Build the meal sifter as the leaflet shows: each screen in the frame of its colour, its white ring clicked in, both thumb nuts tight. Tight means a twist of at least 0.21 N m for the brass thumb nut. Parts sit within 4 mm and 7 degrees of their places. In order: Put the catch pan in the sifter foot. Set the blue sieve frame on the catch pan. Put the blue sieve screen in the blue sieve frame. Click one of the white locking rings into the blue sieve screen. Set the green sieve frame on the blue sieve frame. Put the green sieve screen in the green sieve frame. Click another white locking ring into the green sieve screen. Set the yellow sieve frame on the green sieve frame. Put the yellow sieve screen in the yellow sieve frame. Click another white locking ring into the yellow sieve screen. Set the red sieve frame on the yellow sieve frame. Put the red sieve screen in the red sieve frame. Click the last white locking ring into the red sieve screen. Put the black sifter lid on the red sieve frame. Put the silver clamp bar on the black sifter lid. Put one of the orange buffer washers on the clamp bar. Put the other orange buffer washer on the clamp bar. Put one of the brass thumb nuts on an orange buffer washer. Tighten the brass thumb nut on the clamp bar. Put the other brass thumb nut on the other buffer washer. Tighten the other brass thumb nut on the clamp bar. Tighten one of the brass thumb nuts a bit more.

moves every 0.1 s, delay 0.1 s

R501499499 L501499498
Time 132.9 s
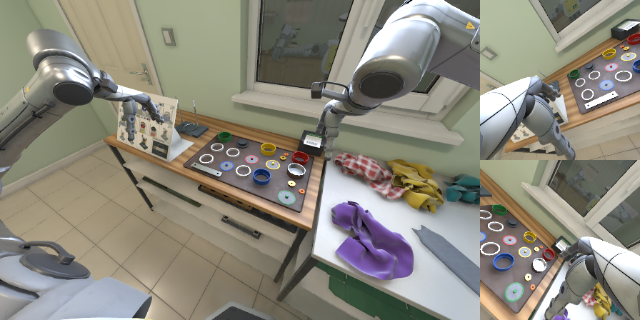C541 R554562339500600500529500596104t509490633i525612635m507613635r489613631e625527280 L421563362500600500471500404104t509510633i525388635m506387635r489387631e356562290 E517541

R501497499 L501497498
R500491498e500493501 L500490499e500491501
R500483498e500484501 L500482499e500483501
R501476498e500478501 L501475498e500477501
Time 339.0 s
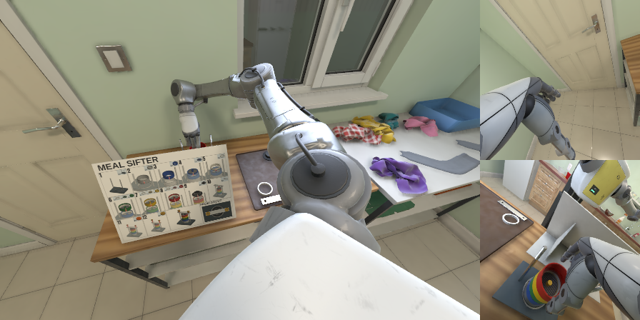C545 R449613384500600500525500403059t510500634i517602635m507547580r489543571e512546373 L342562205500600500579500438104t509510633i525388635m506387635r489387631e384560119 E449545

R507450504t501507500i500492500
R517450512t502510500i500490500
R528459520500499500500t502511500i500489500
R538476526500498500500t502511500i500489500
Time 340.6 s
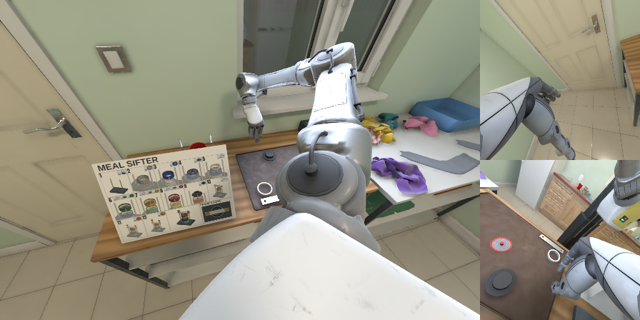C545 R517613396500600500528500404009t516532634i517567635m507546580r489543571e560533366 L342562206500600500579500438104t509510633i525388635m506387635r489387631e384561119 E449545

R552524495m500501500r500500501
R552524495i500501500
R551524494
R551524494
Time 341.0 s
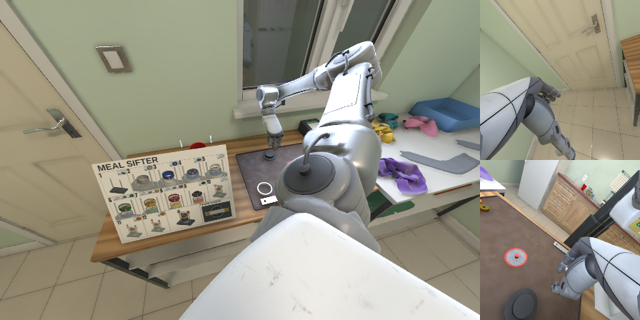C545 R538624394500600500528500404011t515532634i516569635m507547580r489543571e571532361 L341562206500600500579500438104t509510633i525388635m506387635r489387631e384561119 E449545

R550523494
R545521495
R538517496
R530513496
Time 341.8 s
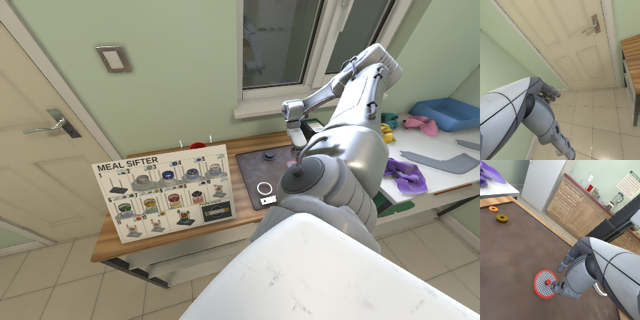C545 R566638392500600500528500404011t515532634i516569635m507547580r489543571e578532357 L341562206500600500579500438104t509510633i525388635m506387635r489387631e383560119 E449545

hold
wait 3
R500499498
hold
hold
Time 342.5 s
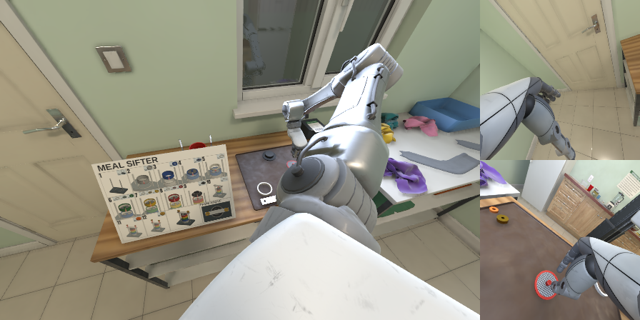C545 R566638392500600500528500404011t515532634i516569635m507547580r489543571e578532357 L341562206500600500579500438104t509510633i525388635m506387635r489387631e384560119 E449545

R500499499
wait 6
R500510499
R500522499
R500524499
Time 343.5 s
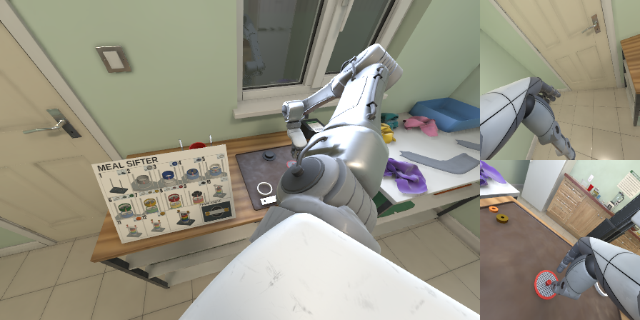C545 R566639392500600500528500404011t515532634i516569635m507547580r489543571e578533358 L341562206500600500579500438104t509510633i525388635m506387635r489387631e384561119 E449545

R500519499
R500512499
R500506499
hold
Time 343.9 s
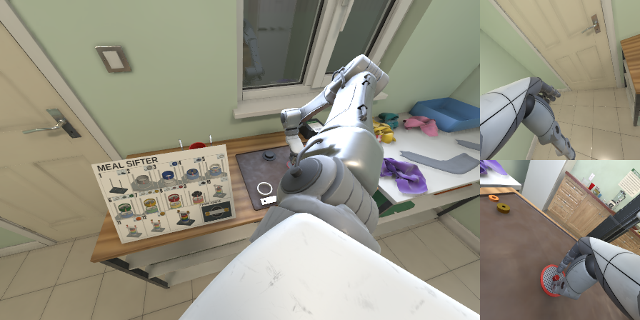C545 R566648391500600500528500404011t515532634i516569635m507547580r489543571e575538360 L341562206500600500579500438104t509510633i525388635m506387635r489387631e384560119 E449545

hold
Rt500502500i500499500
Rt501505500i500496500
hold
Rt501505500i501495500
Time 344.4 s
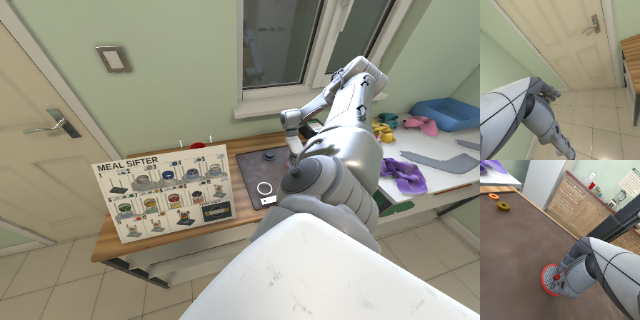C545 R566649391500600500528500404008t516534634i517569635m507547580r489543571e575539360 L341562206500600500579500438104t509510633i525388635m506387635r489387631e384560119 E449545

Rt501504500i501495500
Rt501504500
Rt500500499i500499500
Rt500504498i500496498r500500499
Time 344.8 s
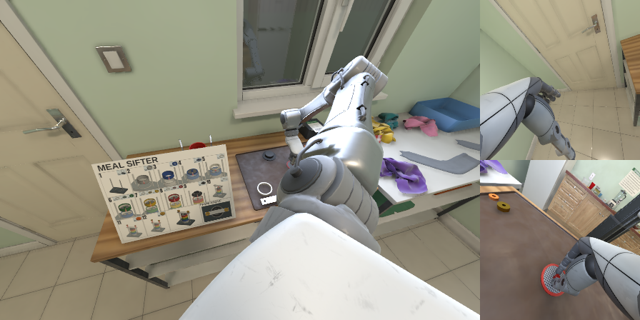C545 R566649391500600500528500404002t516538635i517564636m507547580r489543571e575539360 L341562206500600500579500438104t509510633i525388635m506387635r489387631e384560119 E449545

Rt501508497i501492497m500500496r500500497
Rt501510497i501491497
Rt500510497r500500497
Rt500509498m500500497r500500497
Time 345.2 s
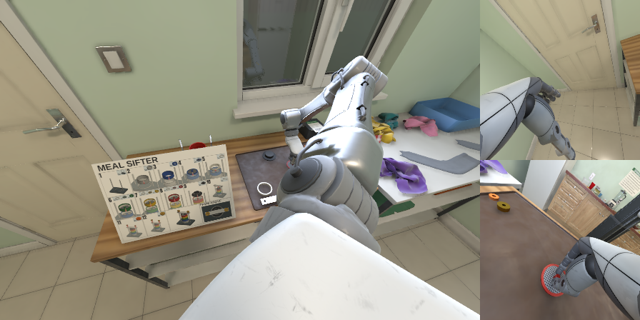C545 R566649391500600500528500404000t517539634i517562635m507548577r489543569e575539360 L341562206500600500579500438104t509510633i525388635m506387635r489387631e384560119 E449545

R500496499t500509497m500500497r500500497
R500491499t500509497m500500497r500500497
R500484499t500509497m500500497r500501497
R501478498t500508498m500500497r500501497
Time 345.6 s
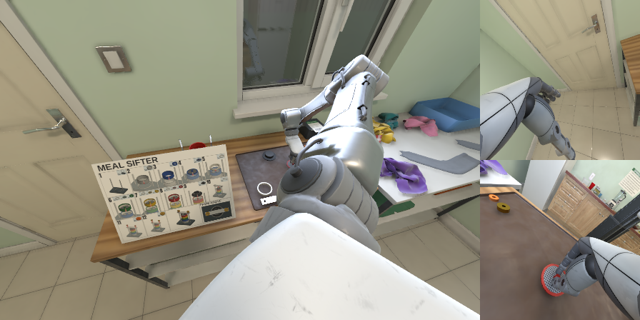C545 R566647391500600500528500404000t517539634i517563635m507548574r489543565e576538359 L341562206500600500579500438104t509510633i525388635m506387635r489387631e384560119 E449545

R501478499t500508498m500500497r500501497
R501482499t500508498m500500497
R500488499t500509497m500500497r500501498
R500494499t500509497m500501497
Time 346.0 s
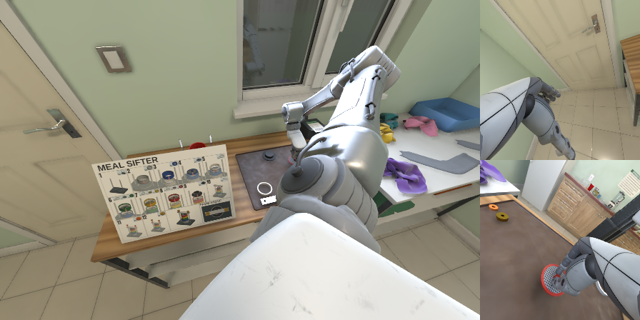C545 R566639391500600500528500404000t517539634i517563635m507548570r489545562e578533357 L341562206500600500579500438104t509510633i525388635m506387635r489387631e384560119 E449545

Rt500509497r500502499
Rt500508497
Rt500508498
Rt500508498
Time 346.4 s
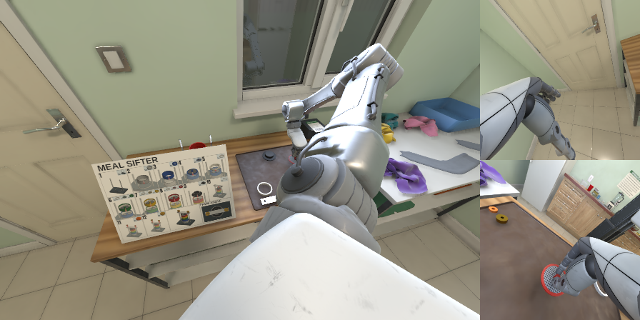C545 R566638391500600500528500404000t517539634i517563635m507549568r489547560e578532357 L341562206500600500579500438104t509510633i525388635m506387635r489387631e384560119 E449545

R499498499t500508498
R493495496t500508497
R484490492t500508497
R475485488t500508497
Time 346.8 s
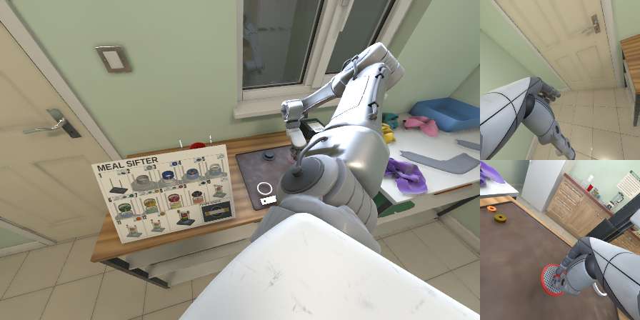C545 R564637390500600500528500404000t517539634i517563635m507549568r489547560e578532357 L341562206500600500579500438104t509510633i525388635m506387635r489387631e383560119 E449545

R467482485t500508498
R460478482t500508498
R456476480t500508498
R455476480t500508497
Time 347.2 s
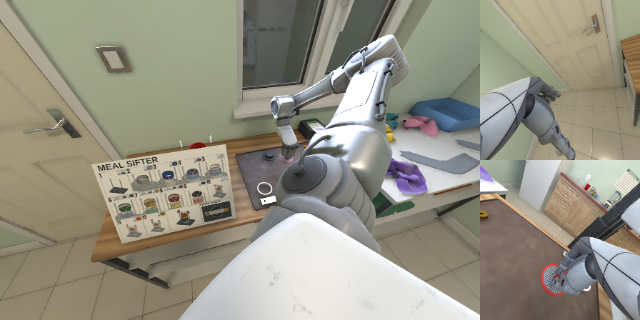C545 R549629384500600501528501404001t517539634i517563635m507549568r489547560e579528355 L341562206500600500579500438104t509510633i525388635m506387635r489387631e384560119 E449545

R455476481t500508497
R454475481t500508497
R453475484t500508498e486500509
R452475490t500508498
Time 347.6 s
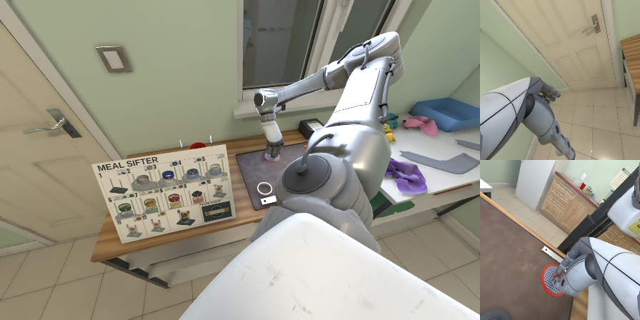C545 R530619376501600501528501404000t517539634i517563635m507549568r489547560e577527356 L341562206500600500579500438104t509510633i525388635m506387635r489387631e384560119 E449545

R451475498t500508498i502491497
R453476506t500508497
R454476514t499508497
R456477519t500508497
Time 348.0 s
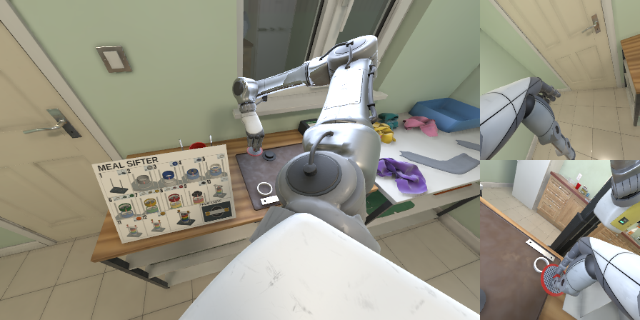C545 R510608377500600500528500404000t517539634i518562635m507549567r489547560e568529362 L341562206500600500579500438104t509510633i525388635m506387635r489387631e384561119 E449545

R456478523t500508498
R457478524t500508498
R457478524t500508498e454504514
R456478524t500509497
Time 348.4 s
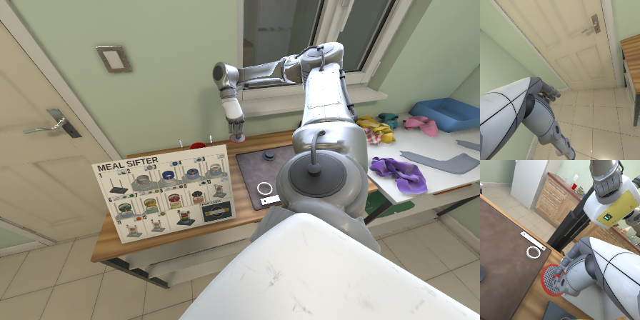C545 R491599387500600499528499404001t517539634i518562635m507549567r489547560e553532369 L341562206500600500579500438104t509510633i525388635m506387635r489387631e384561119 E449545

R456479522t500509497
R454482516t500509497
R451485509501501500500t500508498
R450491495t500508498
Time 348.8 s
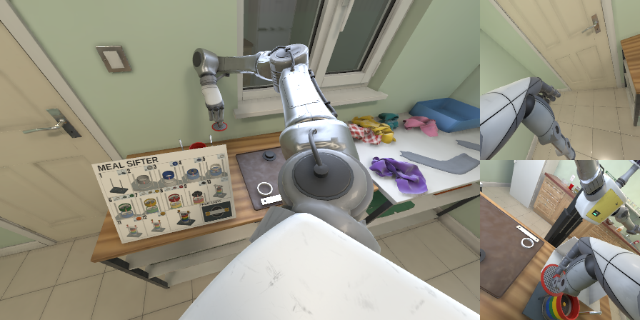C545 R471591395500600499528499404000t517539634i518562635m507549567r489547560e532534373 L342562205500600500579500438104t509510633i525388635m506387635r489387631e384561119 E449545

R452499482501501500500t500508497
R459513476501501501500t500509497
R469527476501502501500t500508498i501493498
R481536483t500508498i501492497
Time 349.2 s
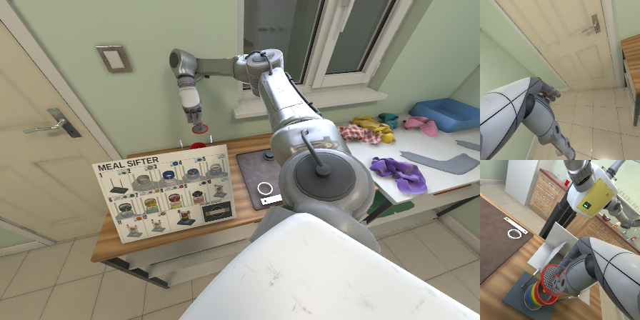C545 R452593388501600500526499403000t517539634i518562635m507549567r489547560e516537373 L342562205500600500579500438104t509510633i525388635m506387635r489387631e384561119 E449545

R491538492t500508498
R498532497t500509497i501491497
R501523499t500509497
R502513499t500509497
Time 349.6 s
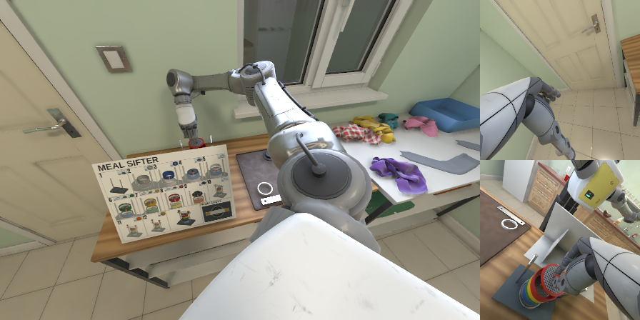C545 R448607384501600500525500403000t517539634i518562635m507549567r489547560e512544373 L342562205500600500579500438104t509510633i525388635m506387635r489387631e384561119 E449545

R502506499t500505498i500494498
Rt500503499i500496499m500499502r500499501
R501500500t500503499m500499504r500499503
Rt500504499r500498503
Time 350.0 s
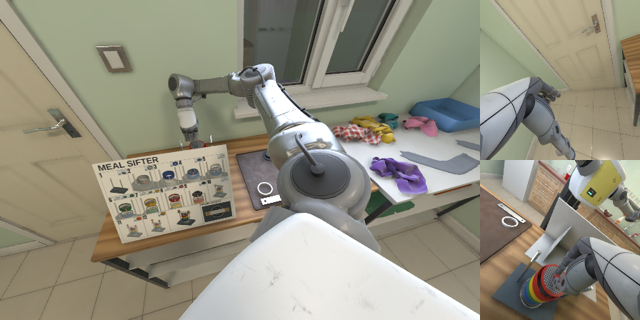C545 R448610385500600500525500403001t517539634i517563635m507548568r489546561e512546373 L342562205500600500579500438104t509510633i525388635m506387635r489387631e384561119 E449545

Rt500504499m500500503r500499503
hold
hold
R502499499
R503499500
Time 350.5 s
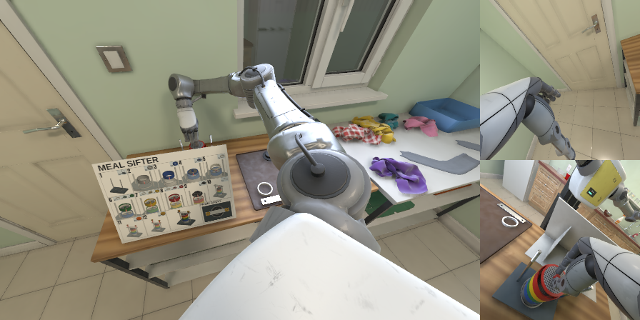C545 R448610385500600500525500403001t517538634i517563635m507548572r489545564e512546373 L342562205500600500579500438104t509510633i525388635m506387635r489387631e384561119 E449545

R502499500
hold
hold
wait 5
R501502499
